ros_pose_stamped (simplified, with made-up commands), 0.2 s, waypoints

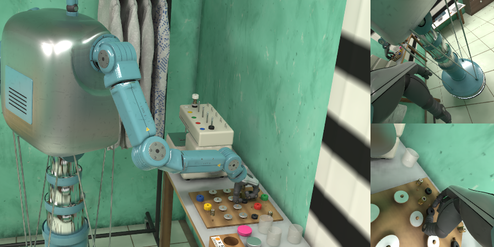R 414 -502 769, 0 0 -100, 98 -21 0, 13, tips 17 27 106, 17 67 108, 6 44 74. L 127 261 828, 0 9 -100, 8 99 9, 96, tips 15 12 123, 21 -106 124, 4 -106 125. Base. Camera -889 -1500 1752, 64 65 -40, 73 -68 6
right_pose: {position: {x: 0.4142, y: -0.5019, z: 0.7685}, orientation: {x: 0.778, y: 0.628, z: 0.002, w: 0.001}}
right_gripper: {position: 0.0129}
right_thumb: {thumb_x: 0.0172, thumb_y: 0.0273, thumb_z: 0.1060}
right_index: {index_x: 0.0174, index_y: 0.0669, index_z: 0.1077}
right_middle: {middle_x: 0.0063, middle_y: 0.0435, middle_z: 0.0743}
left_pose: {position: {x: 0.1267, y: 0.2611, z: 0.8280}, orientation: {x: -0.040, y: -0.998, z: -0.045, w: 0.004}}
left_gripper: {position: 0.0960}
left_thumb: {thumb_x: 0.0152, thumb_y: 0.0120, thumb_z: 0.1231}
left_index: {index_x: 0.0212, index_y: -0.1057, index_z: 0.1242}
left_middle: {middle_x: 0.0041, middle_y: -0.1062, middle_z: 0.1253}
base: {forward: 0.0000, left: 0.0000, turn_left: 0.000}

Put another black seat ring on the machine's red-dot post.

right_pose: {position: {x: 0.4143, y: -0.5021, z: 0.7656}, orientation: {x: 0.778, y: 0.628, z: 0.001, w: 0.001}}
right_gripper: {position: 0.0130}
right_thumb: {thumb_x: 0.0172, thumb_y: 0.0269, thumb_z: 0.1067}
right_index: {index_x: 0.0175, index_y: 0.0670, index_z: 0.1082}
right_middle: {middle_x: 0.0063, middle_y: 0.0436, middle_z: 0.0746}
left_pose: {position: {x: 0.1268, y: 0.2612, z: 0.8280}, orientation: {x: -0.040, y: -0.998, z: -0.045, w: 0.004}}
base: {forward: -0.0002, left: -0.0002, turn_left: 0.000}
